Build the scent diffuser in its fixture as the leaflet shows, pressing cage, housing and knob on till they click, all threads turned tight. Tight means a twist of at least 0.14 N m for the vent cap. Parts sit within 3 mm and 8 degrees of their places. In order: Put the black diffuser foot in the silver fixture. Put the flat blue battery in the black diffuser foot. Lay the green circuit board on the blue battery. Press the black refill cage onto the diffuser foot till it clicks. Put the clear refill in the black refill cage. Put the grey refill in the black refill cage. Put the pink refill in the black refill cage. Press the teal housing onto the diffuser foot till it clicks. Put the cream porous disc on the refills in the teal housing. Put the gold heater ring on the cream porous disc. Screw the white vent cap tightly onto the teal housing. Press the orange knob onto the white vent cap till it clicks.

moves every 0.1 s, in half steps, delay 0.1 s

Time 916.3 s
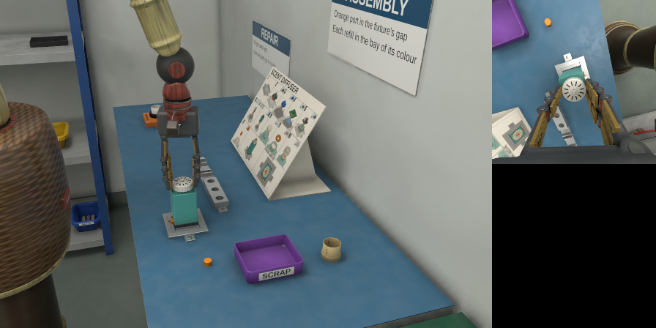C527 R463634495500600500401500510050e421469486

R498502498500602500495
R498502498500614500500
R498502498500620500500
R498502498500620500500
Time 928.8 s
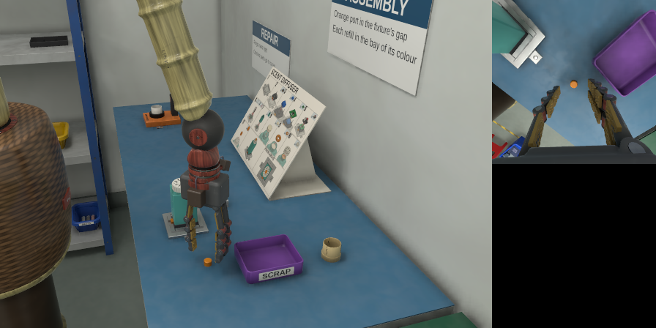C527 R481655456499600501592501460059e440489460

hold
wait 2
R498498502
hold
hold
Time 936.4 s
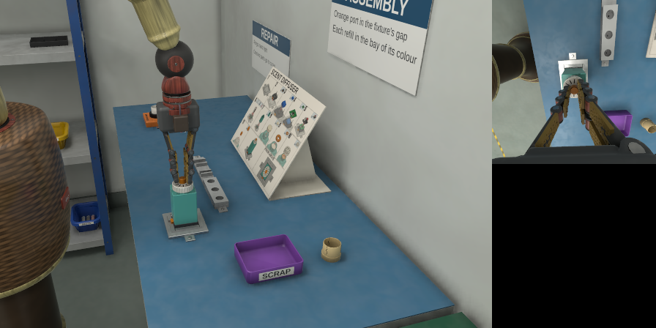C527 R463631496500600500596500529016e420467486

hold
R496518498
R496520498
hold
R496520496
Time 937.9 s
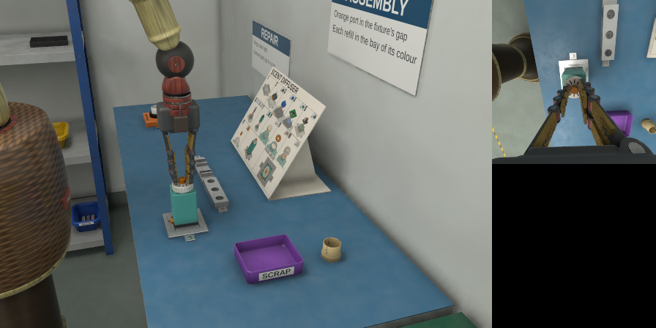C527 R463631495500600500596500529028e419467485

hold
hold
hold
hold
hold
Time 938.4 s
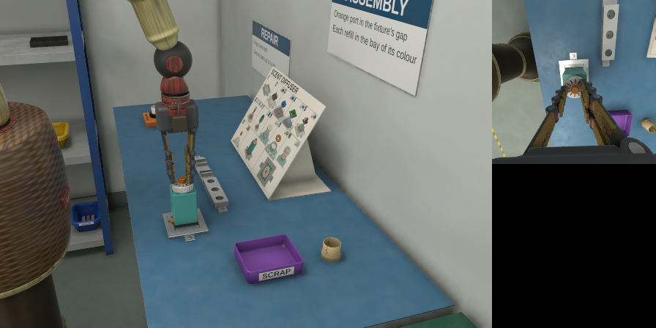C527 R462631495500600500596500529028e419466485

R498470498500500500540
R496440498500500500540
R488410496500500500540
R474400493500500500540
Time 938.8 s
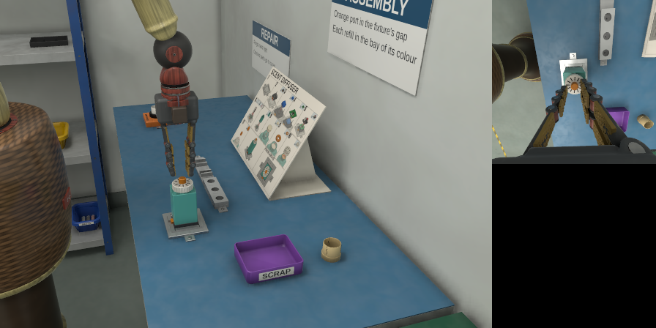C527 R462624495500600500596500529028e415463485

R458404489500500500540
R446422486500500502540
R448446486500500502540
R462464489500500502540
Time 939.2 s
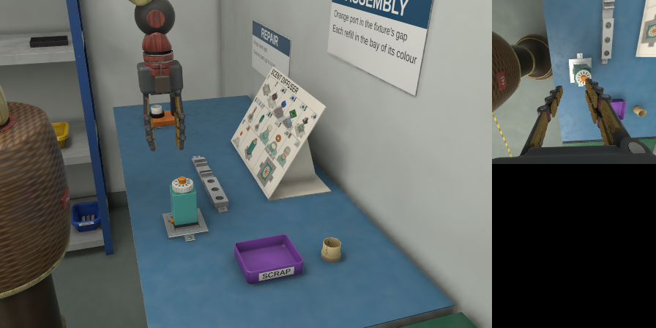C527 R453606493501600500596499529058e395449480

R478482493500500502532
R492492496
R498496498
hold
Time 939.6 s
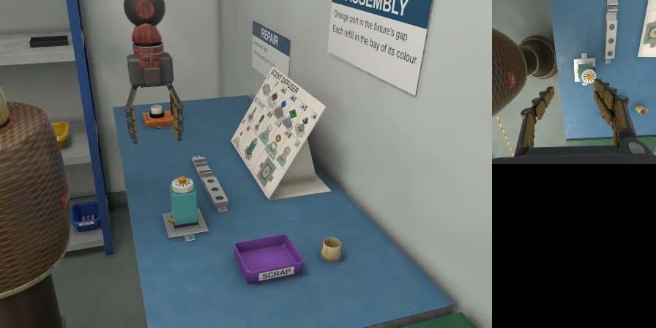C527 R450604493500600500596500529089e392448479

hold
hold
hold
hold
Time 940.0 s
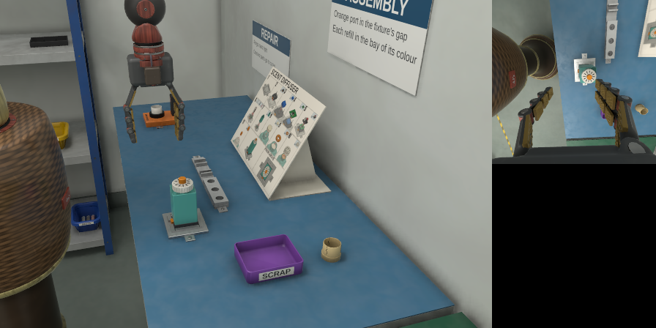C527 R450603493500600500596500529090e392448479

hold
hold
hold
hold
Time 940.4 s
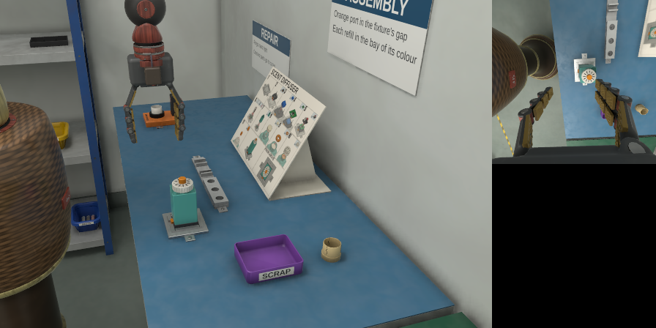C527 R450603493500600500596500529090e392448479

hold
hold
hold
hold
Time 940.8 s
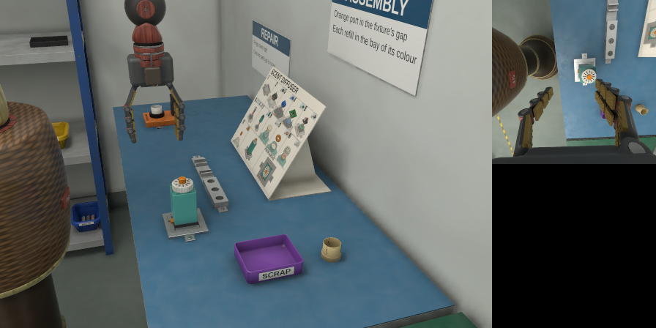C527 R450603493500600500596500529090e392448479

done
